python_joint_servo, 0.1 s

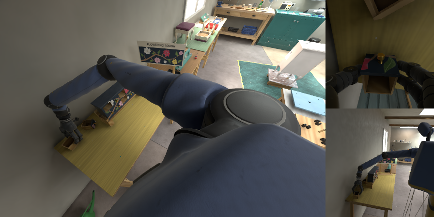R joints 81 1 -114 60 -50 22 -51, 828 220 44, -16 36 -92, -90 -44 -1, 66, tips 0 -44 177, 15 44 178, -15 44 178. Torso joints 907. Base. Camera 113 -54 864, 43 -42 -80, -70 -71 0
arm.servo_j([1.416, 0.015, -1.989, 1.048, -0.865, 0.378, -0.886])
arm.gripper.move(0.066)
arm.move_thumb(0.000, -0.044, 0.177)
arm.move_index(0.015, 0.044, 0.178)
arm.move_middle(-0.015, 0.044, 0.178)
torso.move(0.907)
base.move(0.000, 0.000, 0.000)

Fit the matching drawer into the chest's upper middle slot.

arm.servo_j([1.418, 0.015, -1.988, 1.050, -0.867, 0.378, -0.884])
arm.gripper.move(0.050)
arm.move_thumb(0.000, -0.029, 0.174)
arm.move_index(0.015, 0.033, 0.176)
arm.move_middle(-0.015, 0.033, 0.176)
